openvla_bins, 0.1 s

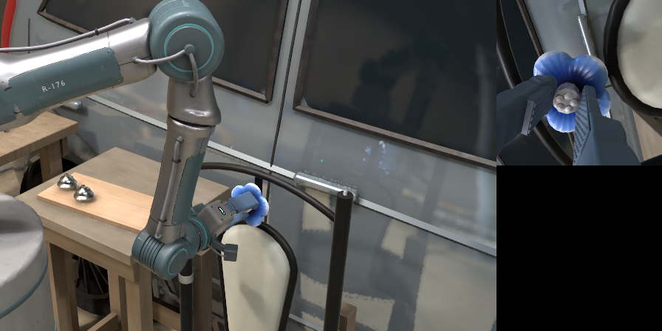R -13 89 1398, 55 -23 80, -56 61 56, 23. Base. Camera 1623, 3 -89 -46

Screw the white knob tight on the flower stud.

127 126 127 151 117 161 0 128 128 128
